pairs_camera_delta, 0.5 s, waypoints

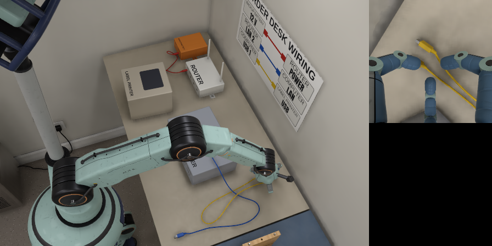R 338 222 1375, 27 37 89, -78 63 -2, 33, tips 0 -24 132, 21 12 132, -21 12 132. Base. Camera 1308, 1 -56 -83

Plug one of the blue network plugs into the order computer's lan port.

position x=-1 y=+2 z=+3 rotation rx=+0.0 ry=-0.1 rz=-0.4 grip=-5 thumb thumb_x=+0 thumb_y=+11 thumb_z=+4 index index_x=+0 index_y=+0 index_z=+0 middle middle_x=+0 middle_y=+0 middle_z=+0 | base forward=+0 left=+0 turn_left=+0.0
